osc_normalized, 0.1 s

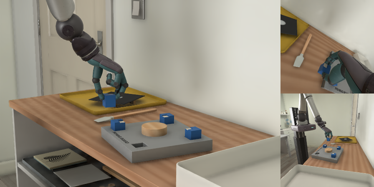R 474 77 109, -1 0 -100, 97 25 -1, 27, tips 15 28 124, 24 69 125, 7 69 124, -10 42 56, -22 41 51. Base. Camera 455 -1273 419, 8 97 -22, 100 -8 0

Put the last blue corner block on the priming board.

[0.045, -0.146, -0.001, 0.000, 0.007, 0.011, 0.75, 0.000, 0.000, 0.000, 0.000, 0.000, 0.000, 0.000, 0.000, 0.000, 0.000, 0.000, 0.000, 0.000, 0.000, 0.000, 0.000, 0.000, 0.000]
